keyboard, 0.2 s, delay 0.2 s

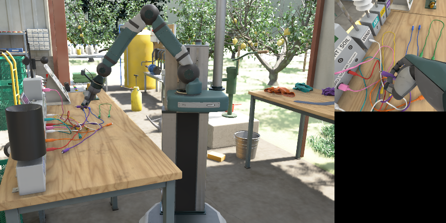R -441 382 1489, -36 72 -59, -29 52 80, 0, tips 18 39 105, 18 60 106, 7 45 63. Base. Camera 482, 0 25 97, 100 -1 0

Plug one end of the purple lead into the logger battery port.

> a36 f18 s12 q1
